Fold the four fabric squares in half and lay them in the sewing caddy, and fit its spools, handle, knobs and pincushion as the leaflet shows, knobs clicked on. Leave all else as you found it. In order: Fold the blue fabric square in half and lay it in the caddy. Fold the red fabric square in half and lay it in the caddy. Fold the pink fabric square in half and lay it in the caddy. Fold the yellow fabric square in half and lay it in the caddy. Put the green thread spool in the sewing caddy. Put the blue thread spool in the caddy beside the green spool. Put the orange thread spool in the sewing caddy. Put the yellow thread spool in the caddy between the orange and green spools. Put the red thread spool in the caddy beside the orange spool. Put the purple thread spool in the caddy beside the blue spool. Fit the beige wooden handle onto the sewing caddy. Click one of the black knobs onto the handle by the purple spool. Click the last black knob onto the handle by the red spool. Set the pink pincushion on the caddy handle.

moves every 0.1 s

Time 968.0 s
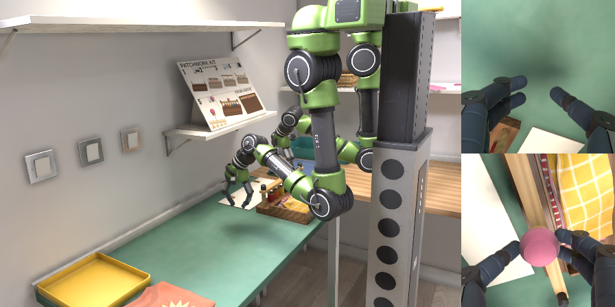C516 R547632637502600497566496425038t500472645i512527646m488528646e629615598 L498643570500600500404500528027t500523646i512479647m488478647e564614500

R503500498
hold
hold
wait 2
R500501500
R500503500
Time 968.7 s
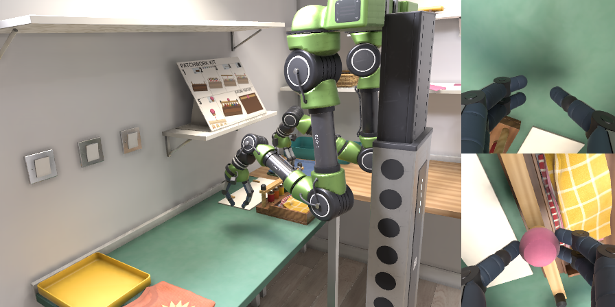C516 R548632636502600496566496425038t500472645i512527646m488528646e630615598 L497643570500600500404500528027t500523646i512479647m488478647e564614500

R500504500
R501504499
R501504499
R501504499
R501504499
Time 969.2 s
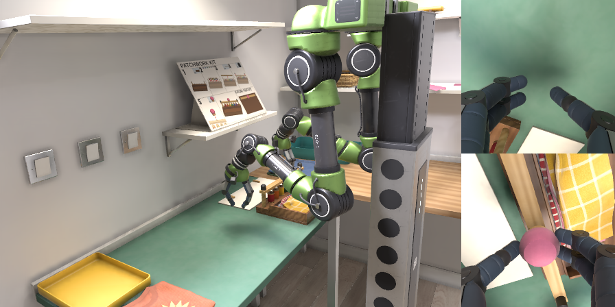C516 R548634636502600496566496425038t500472645i512527646m488528646e630615598 L497643570500600500404500528027t500523646i512479647m488478647e564614500

R501504500
R501504500
R501504500
R501504499
R501504499
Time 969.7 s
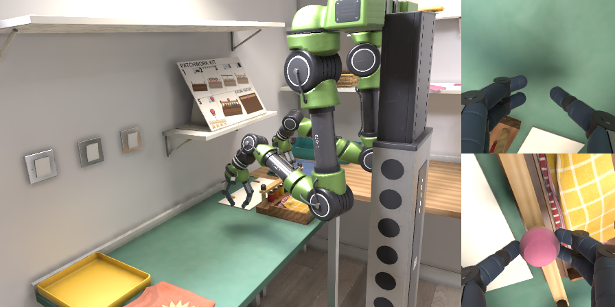C516 R548636636502600496566496425038t500472645i512527646m488528646e631615598 L497643570500600500404500528027t500523646i512479647m488478647e564614500

R500504499
R500504499
R500504500
R501504500
R501504500
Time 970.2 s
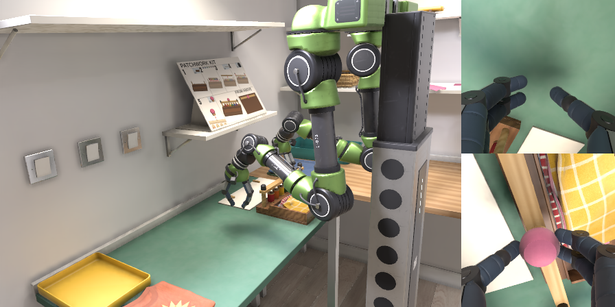C516 R547637636502600496566496425038t500472645i512527646m488528646e632615597 L498643570500600500404500528027t500523646i512479647m488478647e564614500

R501505499
R501499500
hold
hold
hold
